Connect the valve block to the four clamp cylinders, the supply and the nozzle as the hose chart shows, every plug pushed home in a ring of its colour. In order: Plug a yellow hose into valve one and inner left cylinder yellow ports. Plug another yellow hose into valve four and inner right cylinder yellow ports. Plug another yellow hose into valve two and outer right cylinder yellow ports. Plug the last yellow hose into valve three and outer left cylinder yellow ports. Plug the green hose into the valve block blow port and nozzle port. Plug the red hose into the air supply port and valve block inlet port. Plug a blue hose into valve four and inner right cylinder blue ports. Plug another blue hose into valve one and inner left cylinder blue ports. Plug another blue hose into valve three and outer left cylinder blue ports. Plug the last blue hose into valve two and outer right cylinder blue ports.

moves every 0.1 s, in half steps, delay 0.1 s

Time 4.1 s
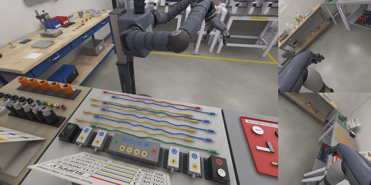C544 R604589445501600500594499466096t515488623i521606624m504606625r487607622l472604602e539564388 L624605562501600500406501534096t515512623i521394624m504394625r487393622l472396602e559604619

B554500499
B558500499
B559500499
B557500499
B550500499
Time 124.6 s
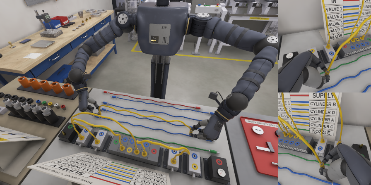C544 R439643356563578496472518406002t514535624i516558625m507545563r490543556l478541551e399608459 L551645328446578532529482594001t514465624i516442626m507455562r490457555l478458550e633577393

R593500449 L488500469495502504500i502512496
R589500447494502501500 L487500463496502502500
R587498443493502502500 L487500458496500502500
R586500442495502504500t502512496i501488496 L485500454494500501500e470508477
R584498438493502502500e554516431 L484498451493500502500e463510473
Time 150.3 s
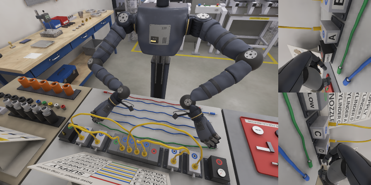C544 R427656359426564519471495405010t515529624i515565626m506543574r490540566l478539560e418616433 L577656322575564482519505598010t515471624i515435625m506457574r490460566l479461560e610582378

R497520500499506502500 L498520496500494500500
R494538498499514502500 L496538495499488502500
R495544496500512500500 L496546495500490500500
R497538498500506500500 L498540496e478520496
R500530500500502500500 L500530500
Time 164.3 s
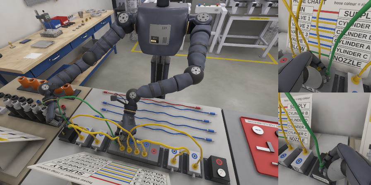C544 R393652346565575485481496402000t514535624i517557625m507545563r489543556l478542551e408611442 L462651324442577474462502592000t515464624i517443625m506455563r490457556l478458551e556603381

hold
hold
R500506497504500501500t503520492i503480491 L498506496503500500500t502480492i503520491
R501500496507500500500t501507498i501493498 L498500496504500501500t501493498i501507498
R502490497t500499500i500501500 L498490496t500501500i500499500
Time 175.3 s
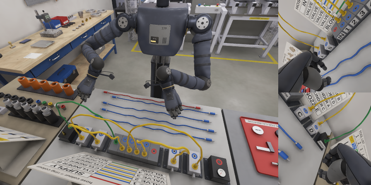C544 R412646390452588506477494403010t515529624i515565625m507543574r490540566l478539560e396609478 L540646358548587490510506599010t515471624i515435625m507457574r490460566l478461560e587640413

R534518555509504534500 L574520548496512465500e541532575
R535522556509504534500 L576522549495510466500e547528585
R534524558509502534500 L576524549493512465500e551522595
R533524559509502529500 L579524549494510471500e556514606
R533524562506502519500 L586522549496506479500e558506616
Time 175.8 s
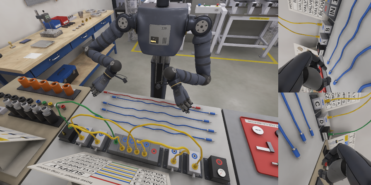C544 R419650404430570513477494403010t515529624i515565625m507543574r490540566l478539560e401618478 L560650369569570481522505597010t515471624i515435625m507457574r490460566l478461560e600647437

R530522560503502512500 L580522550497504488500e561492605
R526522559 L564522548
R519520552 L542518544
R511516543 L520516540
R507512528 L507510528
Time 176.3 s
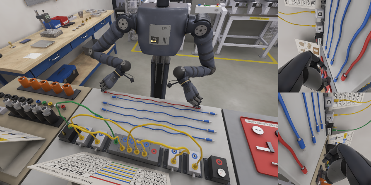C544 R426655420425564515476494403010t515529624i515565625m507543574r490540566l478539560e403620484 L577656382573564477525506597010t515471624i515435625m507457574r490460566l478461560e615643457

R502506511 L500504513
L500502503
hold
hold
R502512501 L500512500
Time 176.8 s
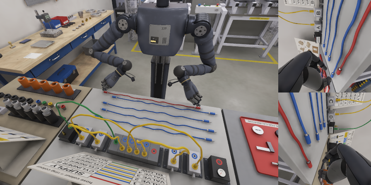C544 R427656422425564515476495403010t515529624i515565625m507543574r490540566l478539560e404620485 L578657384573564478525506597010t515471624i515435625m507457574r490460566l478461560e616642459

R502530504 L502530501500504500500
R502540504501498498500 L502540501500506500500
R500540503 L502542501
R500534500 L502534501
R500524500 L500524500
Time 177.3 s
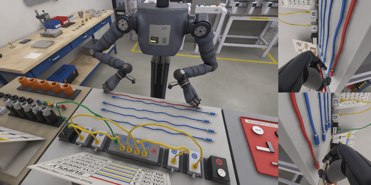C544 R427665423425564515477495403010t515529624i515565625m507543574r490540566l478539560e405622487 L578665385573564476527505596010t515471624i515435625m507457574r490460566l478461560e618641461

R500514500e498500496 L500512500
L500504500
hold
hold
Rt502503501i501495500 Lt502496500i500505500
Ri500495500
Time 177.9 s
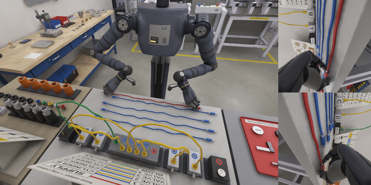C544 R427667423425564515477495403010t514529624i515564625m507543574r490540566l478539560e405622486 L578667385573564476527506596009t513470624i515435625m507457574r490460566l478461560e618641462

Rt501504500i500495500 Lt502496500i501505500
Rt501506500i500495500 Lt502496500i501505500
Rt502506500i501495500 Lt502496500i501505500
Rt502502500i500498500 Lt501501500
Rt502508497i501492497m500500499r500500499l501500499 Lt502494498i501507497m500500499l501500499
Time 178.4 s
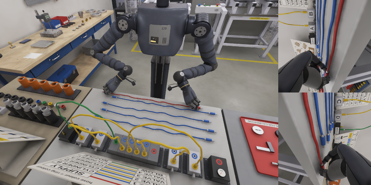C544 R427667423425564515477495403003t513533625i516559626m507543574r490540566l478539560e405622486 L578667385573564476527506596003t514467624i516441626m507456574r490460566l478461560e618641462

Rt503514495i503486495m500500497r500500497l501500497 Lt502487496i502513495m500500497r500500497l501500497
Rt503518494i503483493 Lt503482494i503517493
Rt503517494m500500497r500500497l501500497 Li503516494m500500497r500500497l501500497
Rt503517494i503482493m500500497r500500497l501500497 Lm500500497r500500497l501499497
Rt502512496i502488496m500500497r500500497 Lm500500497r500500497
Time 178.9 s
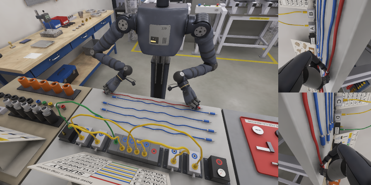C544 R427667423425564515477495403001t514535624i516557625m507544571r490540562l479539556e405622486 L578667385573564476527506596001t514466624i516443625m507456571r490460562l479461556e618641462

Rt502514496i502486495m500500497r500500497l500500498 Lm500500497r500500497l500500498
Rt503519493i503481492m500500497r500500497l500500498 L499502502t503480493i503520491m500500497r500500497l500500498
R504494498t504521492i504479491m500500497 L494496501t504477491i504523489m500500497l500500498
R510486497t505524491i505476489m500500497r499501498l500501498 L490490503t504476491i504524489m500500497r499499498l500499498
R510476497t504522492i504478491m500500497 L490478500t504479492i504520491m500500497
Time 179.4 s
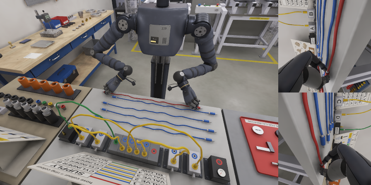C544 R428666423425564515477495403000t513535624i516557625m507544566r491540558l479539553e405622486 L577667385573564476527506596001t514465624i516443625m507456566r491460558l479460553e617642462

R506464492t503514496i503486495 L491466496t503487496i502513496l500499499
R500440473t503512497i502488496m500501498r500501499l500501499 L488444479502500501500t503489497i502511497m500499498r500499499l500499499e481510466
R495424456500500497500 L485430459502500504500i502511496
R491436448499500484500r500502499l500501499 L488442449508500516500t502487496i502513495r500498499
R489458447497498470500t503513496 L493462450514500525500t502488496i502511496
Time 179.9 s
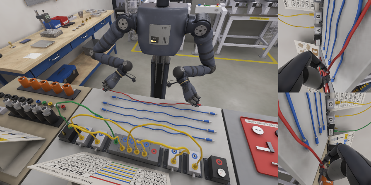C544 R428651414428568514477496403002t514534625i516557626m507545563r490542556l478541551e404621480 L574653377569569478527504596002t514466624i516443625m507455563r490458556l478459551e611645452

R490470453497498463500 L495472454515500531500
R493478460499500464500t502514495i502487495 L495478456516500532500
R495482456499500464500t503516494i503484494 L497482458516500532500
R496484452500500463500t502514495i502487495 L497486453518500533500
R499486452502500464500e489486484 L497488450519498532500
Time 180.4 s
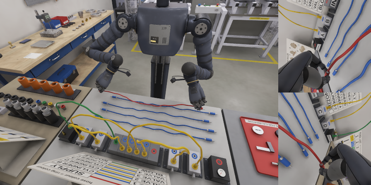C544 R427646402455588514477503403001t514535624i516557626m507545563r490543556l478541551e400616477 L572648365545589490527497596002t514466624i517443626m507455563r490458556l478459551e603647441

R501488451502502464500t503516495i503484494 L499490452519496532500
R503490450502502464500t503519494i503482493 L499490452517496530500r500499500
R505492449500502463500t503516495i503484494 L499492452517496530500
R507494448500504463500t502512496i501488495 L500494450517496530500
R509496447500504463500 L503496450516494532500
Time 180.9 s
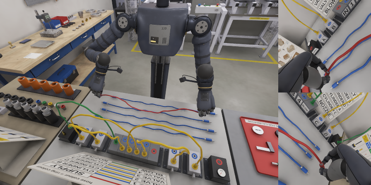C544 R429644389484598516478512403001t514535624i517557626m507545563r490543556l478541551e401616470 L570646354521598507525488596002t514466624i517443626m507455563r490457556l478459551e595645426

R514496448499504464500 L504496451516492532500
R517496448498506466500t503512496i502488496 L503496452516492532500
R521498448496506465500 L505496454512494534500
R525498449493506465500 L506498455511492533500
R529500451493506465500 L507500458508492533500
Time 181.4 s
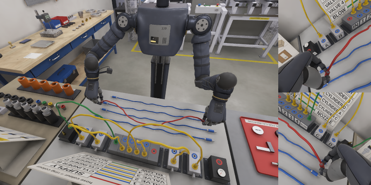C544 R435643373522597514478518404002t515535624i516558626m507545563r490543556l478541551e407621462 L570645340486596523524481595002t514466624i517443626m507455563r490457556l478459551e589641415

R533500452493506465500 L507502460507492535500
R539502454492506467500 L507502463508492533500e508486479
R545502456491506466500 L509502464508492533500e520484483
R554502458491508466500 L514502468507490535500t503487496i502512495e512488484
R563504459491508468500 L513502472505490534500t503488497i501511496
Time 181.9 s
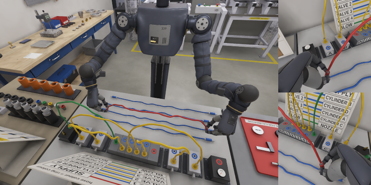C544 R448643360552585505479519404002t515535624i516558626m507545563r490543556l478541551e416628455 L571645330455585527523481596002t514466624i517443626m507455563r490457556l478459551e590637409

R574502458492504474500 L511502476505494526500
R585502456493502482500t501512497 L508502476501496518500
R592502454494502491500 L509502474498496509500
R596500452495502496500t501513496i503486495 L508500473498496503500
R591498448494500501500 L506498472496498502500
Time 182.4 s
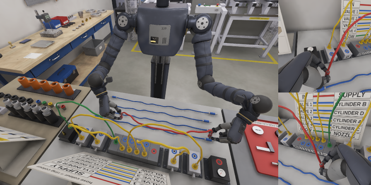C544 R469643349564576500479517404002t514535625i516558626m507545563r490543556l478541551e429633445 L573645324441577526521483596002t515466624i516443626m507455563r490457556l478459551e590635405

R589498447i502486495 L504500471494500501500
R587500443494500501500t502515495i502483494 L504500468494500501500
R587500440494500501500t502518494i502481492e546482445 L503500465494498501500
R585500439493500502500t503520492i503479490e524464441 L503500462494498501500t501489496
R578498439493502502500t503523491i504477489e524460441 L501500461494498501500
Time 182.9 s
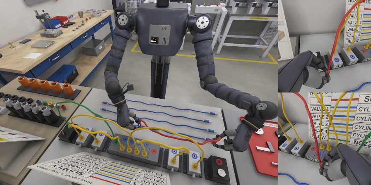C544 R496643331563577497480512403001t513535624i516557625m507545563r490543556l478541551e442629429 L574646313440577522521488597002t515466624i516443626m507455563r490457556l478459551e591630399

R561500441494502501500t504526489i505475488 L499498462493498500500
R546502445494500501500 L497500463493500500500
R524510458494500501500t506525490 L495510469494500501500
R504516471494502501500t508525490i505476489 L495516476
R495512486 L497510488497500500500
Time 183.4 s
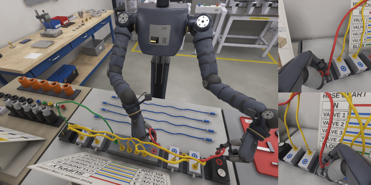C544 R507645319563578494480508402001t511535624i516556625m507545563r490543556l478541551e451623419 L573647305439577519521493598002t514466624i516443626m507455563r490457556l478459551e590625394

Rt506518493i503483493
Rt505512496i502489496r500501499
L500500503t501489497
R500500500
Rt502513496
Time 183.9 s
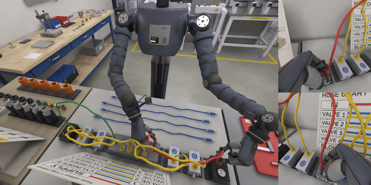C544 R506646318563578492479507402002t515534624i516557625m507545563r490543555l478542551e451623419 L573648304439577518521494598002t514466624i516443626m507455563r490457556l478459551e590625394

hold
hold
hold
hold
hold
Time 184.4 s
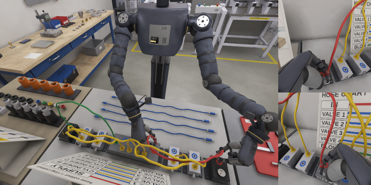C544 R506646318563578492479507402002t515534624i516557625m507545563r490543555l478542551e451623419 L573648304439577518521494598002t514466624i516443626m507455563r490457556l478459551e590625394

hold
R500498500499506502500
R500498503498514503500
R502500504498522503500t501512497 L500500500500502500500
R502500504498528503500 L500500500500504500500
R502500504498532503500 L501498498500504500500
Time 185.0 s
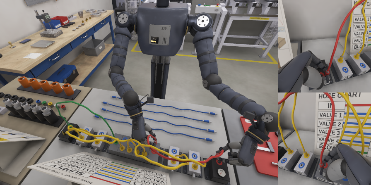C544 R506646318560579483467505406002t515534625i516557625m507545563r490543555l478542551e453626421 L573648304439577519522494597002t514466624i516443626m507455563r490457556l478459551e591624393

R502500501498534503500t501514495i502487495 L502498497500504500500
R501500496499532504500t501517494i502484494 L503498492500504500500
R500500493499532504500t502519493i503482493e528500496 L504500491500504500500
R498502489499532504500t502516495i503484494e520492490 L507500490500504500500
R498504489498532506500t501512497i502488496e515486484 L506500489500504500500
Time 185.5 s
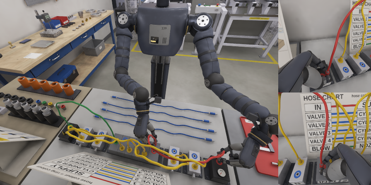C544 R506646316549580465440502420001t514535624i516557626m507545563r490543555l478542551e460628422 L574648302440577521526493596002t514466624i516443626m507455563r490457556l478459551e592620390

R498504489499528504500e512482481 L506500489498504499500
R499504492499524504500e507482480 L504500491498504499500
R499506492500516503500t502512496 L505500494
R497506490502510501500e502486487 L504500495
Re497488490 L502498497
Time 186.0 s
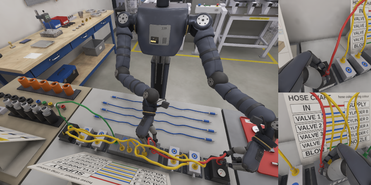C544 R505648313538581456424500435001t514535625i516557626m507545563r490543555l478542551e463624417 L575648300441578523529494596002t514466624i516443626m507455563r490457556l478459551e593616387

hold
hold
L500500500
hold
Lt500488496
hold
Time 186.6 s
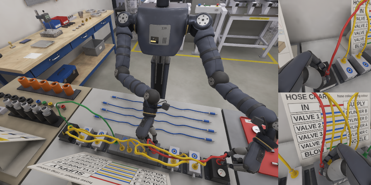C544 R505648312537581455423500436002t514535624i516557626m507545563r490543555l478542551e462623417 L576648299441578523529494596002t514466624i516443626m507455563r490457556l478459551e593616387

hold
hold
hold
hold
Lt503489497
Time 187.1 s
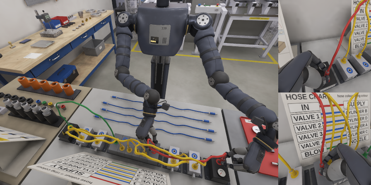C544 R505648312537581456423500436002t514535624i516557626m507545563r490543555l478542551e462623417 L576648299441578523528494596001t512465624i516443626m507455563r490457556l478459551e593616387

hold
R499502502 L499500502
R500504503e490496497 L499502502
R500506503e486492495 L499504502
R499506502e490494497 L497506500
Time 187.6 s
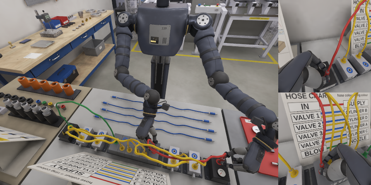C544 R505649313537581455423500436002t514535624i516557626m507545563r490543555l478542551e461622417 L575649299441578523528494596002t513466624i516443626m507455563r490457556l478459551e593616387

R500508500e496498499 L499508502
R500508500e497500500 L502510501
hold
Rt501513496i503486494 L500504500t501487496i502513496
Rt501515495i503483493 Lt502485495i503515494
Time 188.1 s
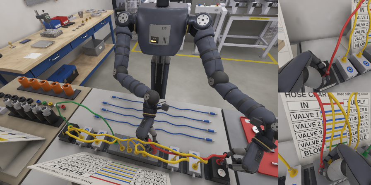C544 R505650313537581455423500436001t514535624i516557626m507545563r490543555l478542551e460622416 L576650299441578522528494596001t514466624i516443626m507455563r490457556l478459551e593616387

R500504500t501518494i503481492 Lt502482494i503518493
Rt501521492i503479491 Lt502480492i503520491
R500504500t502523491i504477490 Lt503477491i504521490
Rt503525490i504475488 Lt503475490i505524489
hold
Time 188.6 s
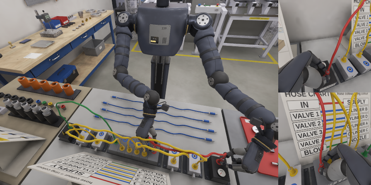C544 R505650313537581455423500436000t513535624i517556625m507545563r490543555l478542551e460622417 L576650300441578522528494596001t514465624i516443625m507455563r490457556l478459551e593616387

hold
hold
hold
hold
Rt505526489i505474487 L502506501495500506500t503474489i505525488
